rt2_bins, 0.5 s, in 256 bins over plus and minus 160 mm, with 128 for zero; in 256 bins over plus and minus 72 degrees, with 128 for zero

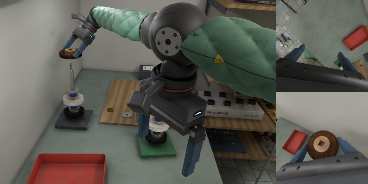R 658 -915 381, 71 0 -71, 0 -100 0, 98. L 826 -125 474, 0 0 -100, 0 -100 0, 110. Base. Camera 1090 112 777, -56 -68 -48, -79 61 6

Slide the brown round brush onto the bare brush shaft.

0 130 128 116 128 128 128 51 128 128 128 128 128 128 0 128 128 128
